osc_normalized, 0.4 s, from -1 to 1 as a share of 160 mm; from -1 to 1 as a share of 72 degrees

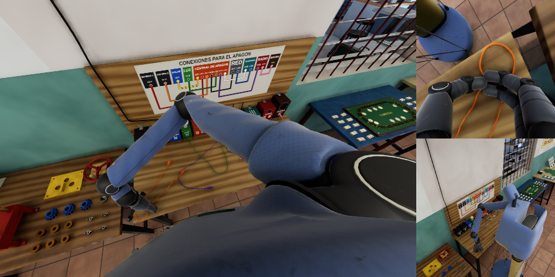R 378 249 5, 0 0 -100, 62 78 0, 0, tips 0 -9 159, 15 5 160, -15 5 160. Base. Head -20 54. Camera 126 -26 885, 55 -20 -81, -34 -94 0

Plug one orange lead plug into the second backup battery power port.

[0.000, 0.001, -0.005, 0.000, 0.000, 0.000, 1.00, 0.000, 0.000, 0.000, 0.000, 0.000, 0.000, 0.000, 0.000, 0.000, 0.000, 0.000, 0.000, 0.000, 0.000]
